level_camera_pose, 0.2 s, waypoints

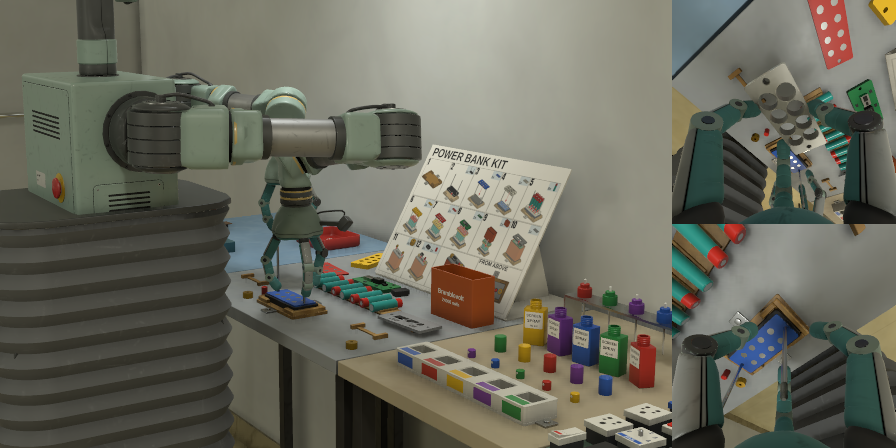R -71 519 1993, 2 100 1, -67 2 -74, 67, tips 0 -42 147, 36 21 147, -36 21 147. L -99 460 2229, 1 100 0, 88 -1 47, 59, tips 0 39 147, 32 -19 146, -32 -19 146. Base. Camera 577, 0 20 98, 100 1 0
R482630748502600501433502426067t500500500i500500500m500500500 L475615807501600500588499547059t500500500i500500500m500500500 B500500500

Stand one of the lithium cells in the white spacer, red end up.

R496630736502600501472501404045t500512500i489494500m511493500 L475606791500600500587500549044t500492498i498506499m502506499
